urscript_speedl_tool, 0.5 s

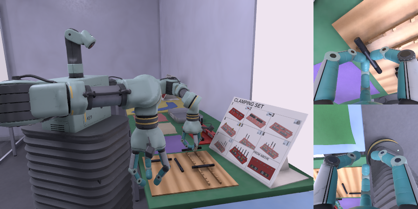R -30 326 578, 1 100 0, -91 1 41, 25, tips 0 -21 147, 18 11 147, -18 10 147. L 162 452 1070, 0 100 0, 17 0 -99, 6, tips 0 18 133, 7 -5 132, -5 -5 133. Base. Camera 486, -1 20 98, 100 3 0

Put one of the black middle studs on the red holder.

speedl(in_tool([0.000, 0.000, 0.000, 0.00, 0.00, 0.00]), a=5) # right
rq_move(209) # right
set_thumb([0.000, 0.000, 0.000]) # right
set_index([0.000, 0.000, 0.000]) # right
set_middle([0.000, 0.000, 0.000]) # right
speedl(in_tool([-0.009, -0.020, 0.012, 0.02, -0.01, 0.00]), a=5) # left
rq_move(255) # left
set_thumb([0.000, 0.000, 0.000]) # left
set_index([0.000, 0.000, 0.000]) # left
set_middle([0.000, 0.000, 0.000]) # left
set_base([0.000, 0.000, 0.000])
